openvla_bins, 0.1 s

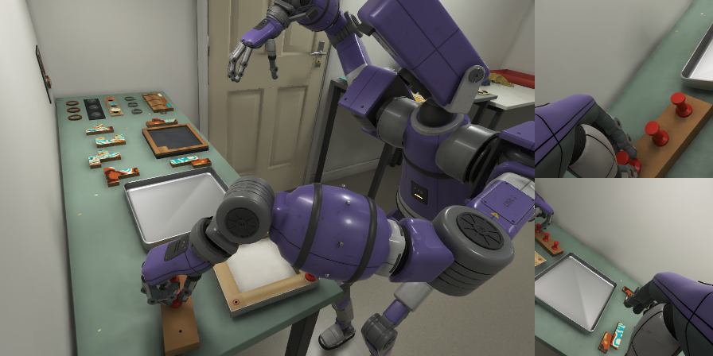R -30 -269 803, -10 84 53, -85 21 -49, 96, tips 15 -12 123, 21 106 124, 4 106 125, -13 107 122. L -150 190 497, -10 84 53, 99 6 10, 6, tips 15 -35 124, 24 -57 125, 6 -57 125, -10 -40 66. Base. Camera 481, 10 -84 -53

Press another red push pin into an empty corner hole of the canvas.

128 128 128 128 128 128 255 128 128 128 128 128 128 128 128 128 128 128 128 134 119 124 128 128 128 0 129 125 127 128 130 127 127 130 127 128 128 126 128 128 128
